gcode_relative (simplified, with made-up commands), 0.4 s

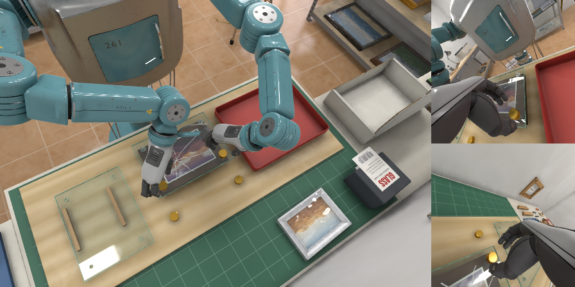R 527 -97 92, 0 0 -100, 54 -84 0, 44, tips 15 18 124, 24 76 126, 7 77 126. L 528 93 92, 0 -1 -100, 80 59 0, 43, tips 14 -17 124, 24 -76 125, 6 -76 125. Base. Camera 770 -130 768, -35 28 -89, 51 86 6

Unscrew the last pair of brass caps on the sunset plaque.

T1 G91 G1 X-0.2 Y0.7 Z-6.2 A0.0 B0.0 C0.0 S44.1
T2 G91 G1 X-1.0 Y-0.3 Z-6.1 A0.4 B0.1 C-0.1 S43.4
